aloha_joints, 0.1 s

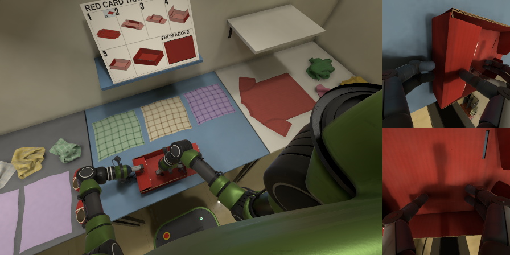R joints -19 -8 92 39 -71 103, 389 -44 18, 0 0 -100, -5 -100 0, 70, tips 0 -44 144, 12 43 145, -12 43 145. L joints 9 0 76 67 -96 73, 431 105 40, -2 -49 -87, -5 -87 49, 41, tips 0 31 128, 12 -27 130, -12 -27 130. Torso joints 750. Base. Camera 91 -27 939, 46 -21 -86, -41 -91 0
[0.151, 0.008, 1.322, 1.172, -1.670, 1.270, 0.32, 0.000, 0.031, 0.128, 0.012, -0.027, 0.130, -0.012, -0.027, 0.130, -0.337, -0.136, 1.600, 0.675, -1.242, 1.804, 0.55, 0.000, -0.044, 0.144, 0.012, 0.043, 0.145, -0.012, 0.043, 0.145, 0.750, 0.000, 0.000, 0.000]

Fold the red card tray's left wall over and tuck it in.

[0.137, 0.003, 1.337, 1.141, -1.644, 1.289, 0.30, 0.000, 0.028, 0.128, 0.012, -0.027, 0.130, -0.012, -0.027, 0.130, -0.332, -0.134, 1.577, 0.687, -1.229, 1.783, 0.57, 0.000, -0.046, 0.144, 0.012, 0.042, 0.146, -0.012, 0.044, 0.146, 0.749, 0.000, 0.000, 0.000]
